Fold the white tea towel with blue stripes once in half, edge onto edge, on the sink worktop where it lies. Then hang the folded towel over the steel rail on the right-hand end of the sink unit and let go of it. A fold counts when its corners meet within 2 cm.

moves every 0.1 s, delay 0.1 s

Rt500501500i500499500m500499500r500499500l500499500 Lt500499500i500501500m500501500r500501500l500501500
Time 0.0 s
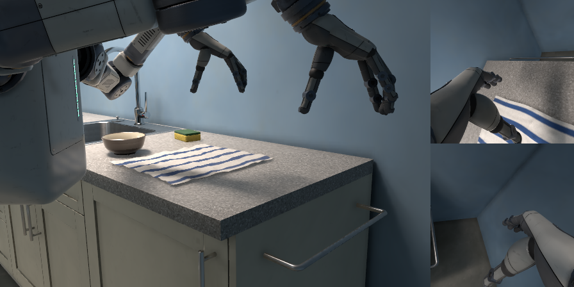C510 R553513402500600500600500500096t515488623i521606624m504606625r487607622l472604602e500479341 L504510491501600500400501501096t515512623i521394624m504394625r487393622l472396602e432506513

R491502495500509500500t500512501i500488501m500488500r500488500l500491505 L499502502500501500500t500489501i500512501m500512500r500512500l500509505
R478505486500523500500t500511501i500487501l500492504 L497506505500503500500i500513501l500508504
R469506482500532500500t500515501i500487501m500488500r500489500 L495509508500505500500t500485501i500513501m500512500r500512500
R466506483500535500500t500513500i500488500m500488500r500489500l501490504e498487504 L494511510500507500500t500487500i500512500m500512500r500512500l501510504
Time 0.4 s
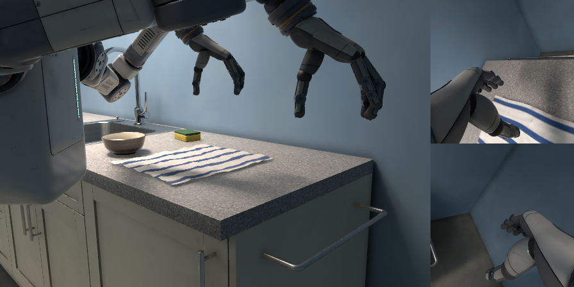C510 R547514398501600500597499478081t515498624i521594625m504596625r487596622l472596607e499478340 L503511493501600500400501504081t515502624i521406625m504404625r488404622l472404607e431508512

R467507485500535501500t500513500i500489500m500488500r500488500l500487502e496477507 L494514511500508500500t500487500i500512500m500512500r500512500l500513502
R467508486499536501500t500505500i500490500m500488500r500488500l500491501e494472510 L493516513500508500500t500495500i500510500m500512500r500512500l500509501
R467508488499536501500t500505500i500496500m500495500r500495500l500497500e494474514 L492516514500509500500t500495500i500504500m500505500r500505500l500503500
R468507490499535501500t500501500i500500499m500500499r500496500l500499500e494477517 L492516514500509500500t499500500m500500499r500504500l500501500
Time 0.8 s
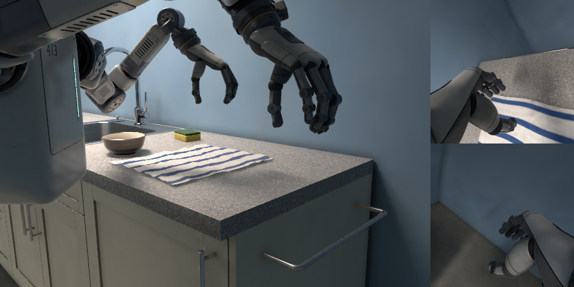C510 R532517392501600500573500432056t515511624i521581626m504582625r488582622l473583609e498471342 L500517498501600500401501515056t515490624i521420626m504418625r488418622l473417609e428515510

R468507493500535501500t500511499i500496499m500499499e493477518 L492517514500509500500t500490499i500504499m500501499
R469508496500536500500t500502500i500499500m500498500l500498500e491477520 L492517514500509501500t500497500i500501500m500502500l500502500
R470508498500536500500t500509499i500494500m500496500e490477522 L492517514500510501500t501491499i500505499m500504500
R471508501500536501500t500497500i500501500m500499500e490481521 L492516514500510500500t500502500i500498500m500501500
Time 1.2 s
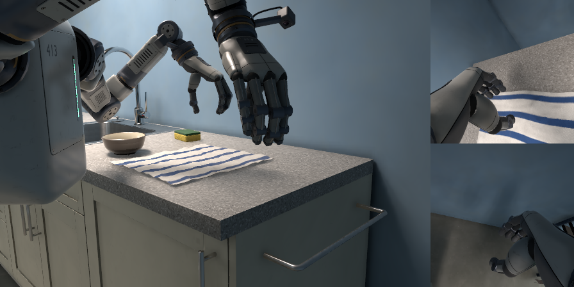C510 R521520389501600500536500407047t515517624i521578625m504581625r488580622l473582610e495461349 L497524503501600500404501527048t515484624i521422625m504419625r488420622l473418610e425521507

R472507504500536501500i500501500e495491518 L492516514500509500500
R472508506500535501500e500500513 L492517514500509500500m500499501
R474508509500535501500 L493516514500509500500
R475508512500535501500 L492517514500509500500
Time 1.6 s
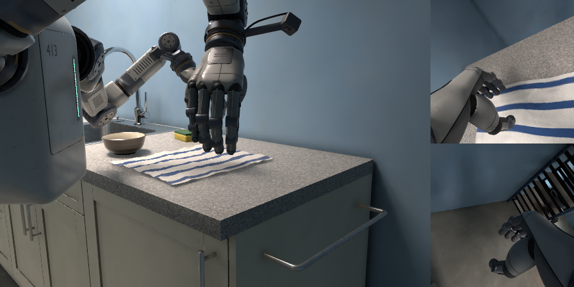C510 R507524391501600500478500402050t515515624i521579625m504580625r488580622l472582610e492456357 L493532510501600499409501542050t515485624i521421625m504420625r488420622l472418610e423524505

R476508515500535500500 L492517514500510500500
R477508516500535500500 L492516513500510500500
R478508519501535500500 L493514512501509500500
R479508521501535500500 L494513510501509500500e496492504
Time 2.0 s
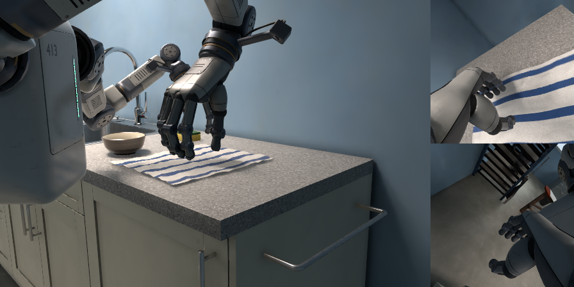C510 R497528397500600500432500427050t515514624i521579625m504580625r488580622l472582610e494459360 L490539516501600499416501555050t515486624i521420625m504420626r488420622l472418610e422525504

R481508524500535500500 L496512508500509500500e494490505
R482508527500535500500 L497511506500508500500
R483508529500535500500e505509498 L497512506500506500500
R483507530500534500500e506511496 L496514506500504500500
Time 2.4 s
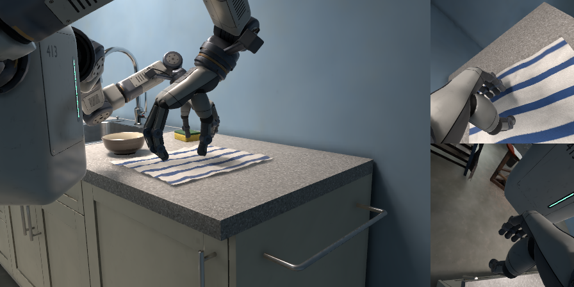C510 R488531408501600500404501471050t515514624i521579625m504580625r488580622l472582610e494460361 L488544519501600500424501565050t515486624i521420625m504420626r488420622l472418610e420522505

R484507533501535500500e503506499 L496517506500504500500
R486508536501535500500e503506500 L497519504500504501500
R488508538501535500500e505511500 L499518503500504500500
R488507539501535500500e506514500 L499517502500503500500
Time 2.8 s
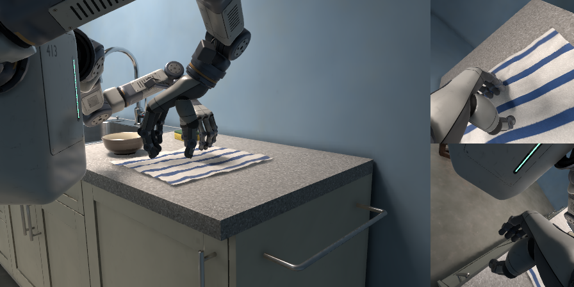C510 R482534423500600499402500522050t515514624i521579625m504580625r488580622l472582610e496464361 L487551522500600500428500569050t515486624i521420625m504420626r488420622l472418610e420523505

R489507540500535500500e505513503 L499514501500503500500
R490507541500535500500e502508509 L500510500
R493505532501526499500e500504509 L500506500500502500500
R497502515 L500502500
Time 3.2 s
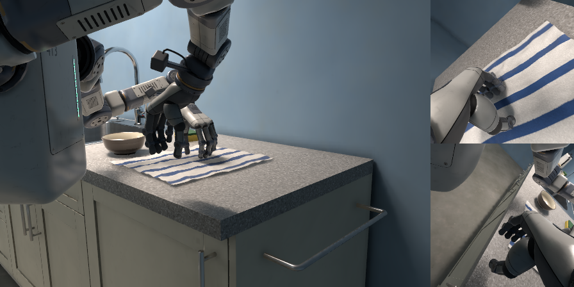C510 R477537440500600499426500567050t515514624i521579625m504580625r488580622l472582610e498469363 L487557522500600499430500572050t515486624i521420625m504420626r488420622l472418610e421524504

R499500503501502500500
R500500499501500500500
hold
R501500500
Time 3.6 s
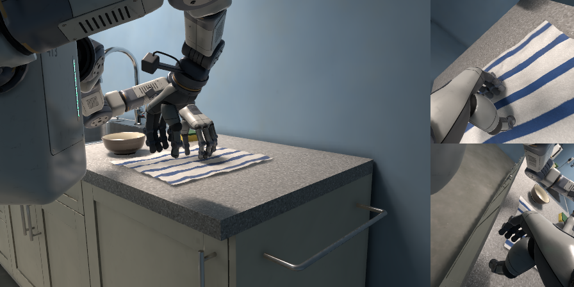C510 R476538442500600500429500571050t515514624i521579625m504580625r488580622l472582610e498469364 L487557522500600499431500573050t515486624i521420625m504420626r488420622l472418610e421524504

L500502500
L500506500501499500500
L499510501
L499511500
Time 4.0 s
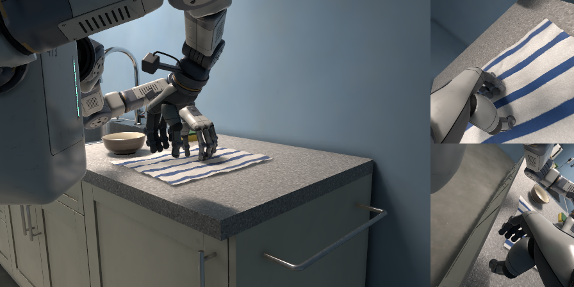C510 R477538442500600500429500571050t515514624i521579625m504580625r488580622l472582610e498469364 L487559522500600500431500572050t515486624i521420625m504420626r488420622l472418610e421524504

L500510500
L500510500500500500500
L499508501
L499506501
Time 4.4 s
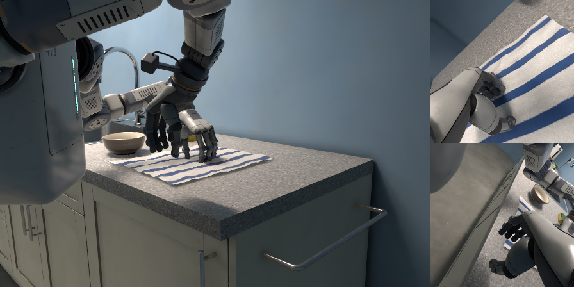C510 R477537442500600501429500571050t515514624i521579625m504580625r488580622l472582610e498469364 L487560522501600500431501572050t515486624i521421625m504422625r488420622l472418610e420525503

L499504501t500499501
Li500500501
L502503495i500500501
L507503485m499498501
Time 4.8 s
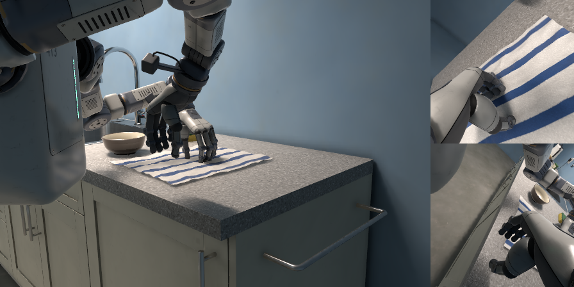C510 R477538442500600500429500571050t515514624i521579625m504580625r488580622l472582610e498469364 L487560522501600500431500572049t515485624i521421625m504421625r488420622l472418610e420525503

L511503477500499500500
L512503475i500498500
L513503474500499501500
L513502474i500498500
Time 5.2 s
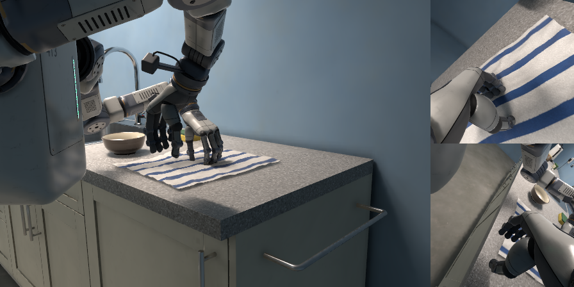C510 R477538442500600500429500571050t515514624i521579625m504580625r488580622l472582610e498469364 L491560514501600501430500571049t515486625i521422626m504421625r488420622l472418610e420527502

L513502474499499500500i501498500
L512503474m500497500
L512502473500499500500i501498500
L513502473m501497500
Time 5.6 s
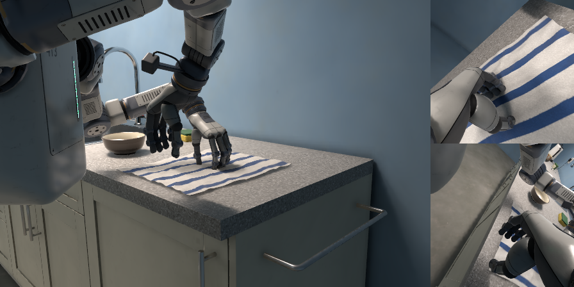C510 R477537442500600500429500571050t515514624i521579625m504580625r488580622l472582610e498469364 L497560502501600501429500571050t515486625i521420626m504421625r488420622l472418610e421529501

L513502474i500499500
L513502474500499500500t501500499
L512502474m500499501
L512502475499499500500
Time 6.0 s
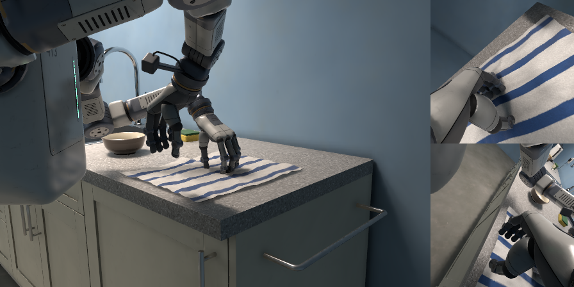C510 R477537442500600500429500571050t515514624i521579625m504580625r488580622l472582610e498469364 L502560491501600501428500570050t515485624i521420625m504420625r488420622l472418610e423530501

L509502482t500501500
Li499499500
hold
hold
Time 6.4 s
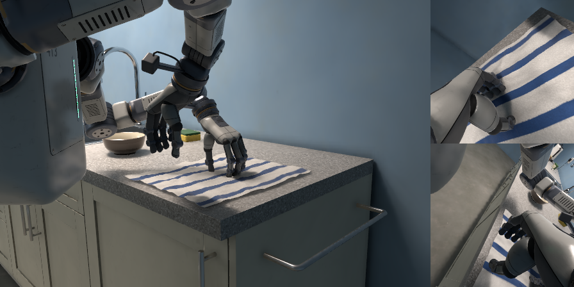C510 R477538442500600500429500571050t515514624i521579625m504580625r488580622l472582610e498469364 L505561486501600500428501569050t515486624i521420625m504421625r488420622l472418610e426531501

R499503505 L500492500
R498506510e501508510 L503483502
R497509516500501500500e502514514 L513480512i500501500m500501500
R496510521e502519518 L523484522500501501500
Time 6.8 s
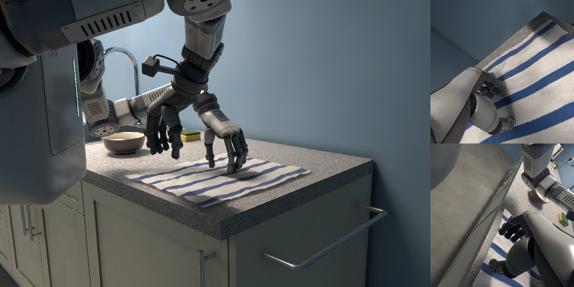C510 R476539445500600500429500571050t515514624i521579625m504580625r488580622l472582610e498470366 L506556486501600500428500569052t515486624i520420625m504419626r488420622l472418610e427530502

R496514524500501500500e501524520 L532492529500502501500
R496518523500501500500e500527520 L536498532500502500500m500501499
R497518518500501500500e500525515 L533500531e533480507
R498516513e499520512 L531499529500501499500
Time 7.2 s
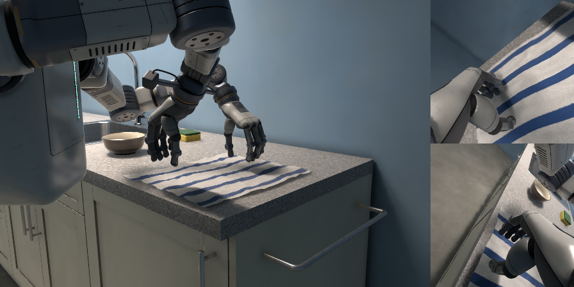C510 R475546454500600500431500572050t515514624i521579625m504580625r488580622l472582610e498480374 L519553499499600500429500571050t515486624i520420625m504421625r488420622l472418610e440521507

R498517508e499519508 L530500528501502499500
R499519505e500521504 L531502527e546500487
R499518503e500521502 L528504524500501500500e545497483
R500514502e500516500 L518509514500502500500
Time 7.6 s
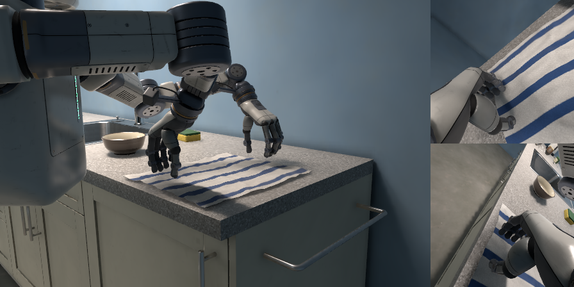C510 R474552457500600500431500572050t515514624i521579625m504580625r488580622l472582610e498490378 L530553511500600500430500571050t515486624i520420625m504421625r488420622l472418610e456518505

R500511501e500512500 L508513507e515499493
Re500507498 L503508503
R500501500
hold
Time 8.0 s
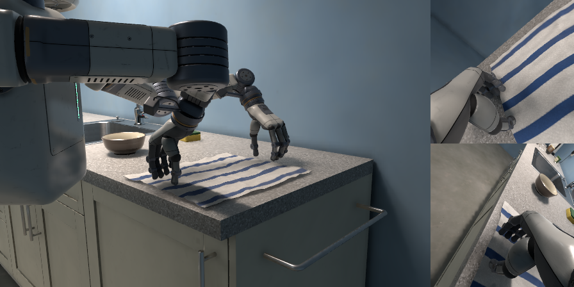C510 R474557458500600500431500572050t515514624i521579625m504580625r488580622l472582610e498495378 L535557515500600500431500573050t515486624i520420625m504421625r488420622l472418610e465516502

hold
hold
L500501500
R500503500500501500500 L499503501
R499506500 L497507503
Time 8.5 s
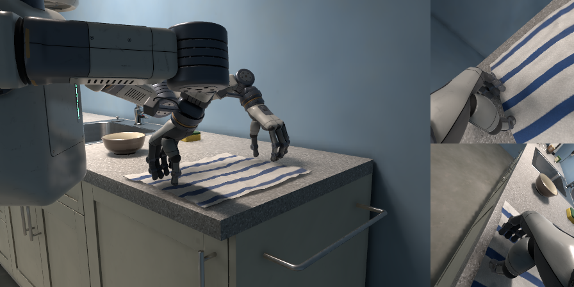C510 R474557458500600500431500572050t515514624i521579625m504580625r488580622l472582610e498495378 L535557515500600500431500573050t515486624i520420625m504421625r488420622l472418610e465517502

R498509500 L496509503
R498509501 L497509503
R499508501 L499509502
R500508500 L500509500i501500500
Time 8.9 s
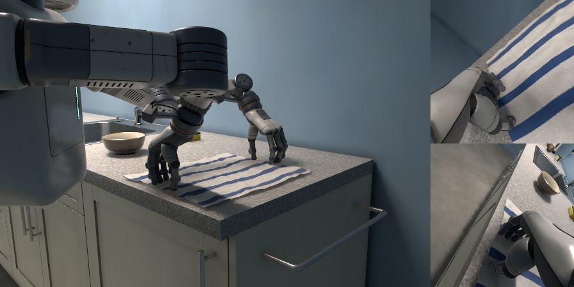C510 R473561458500600500432500573050t515514624i521579625m504580625r488580622l472582610e498497379 L534560516500600500431500573050t515486624i520421625m504421625r488420622l472418610e464518502

R500507500
R501507500 L500507501t500499500
R501506500m500500501 L499506501m499499501
R501504499t500501501 L499505500
R501504499500500501500i500502501
